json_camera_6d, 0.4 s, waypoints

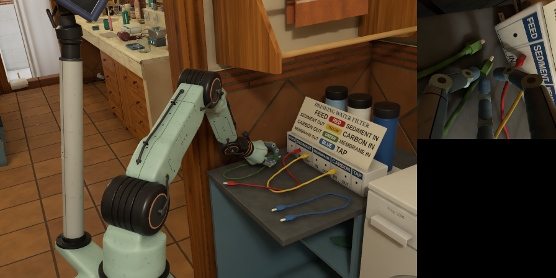R 250 77 1597, 71 27 65, 70 -19 -69, 14, tips 0 -20 148, 17 10 146, -5 -1 147. Base. Camera 1487, -7 -91 -41
{"arm": {"position": [0.250, 0.077, 1.597], "rotation": [0.058, -0.944, 0.326, 0.698, -0.195, -0.689], "gripper": 0.014, "thumb": [0.000, -0.020, 0.148], "index": [0.017, 0.010, 0.146], "middle": [-0.005, -0.001, 0.147]}, "base": [0.000, 0.000, 0.000]}

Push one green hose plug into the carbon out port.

{"arm": {"position": [0.276, 0.066, 1.536], "rotation": [0.062, -0.940, 0.337, 0.702, -0.199, -0.684], "gripper": 0.009, "thumb": [0.000, -0.010, 0.146], "index": [0.017, 0.010, 0.146], "middle": [-0.002, -0.006, 0.144]}, "base": [0.000, 0.000, 0.000]}
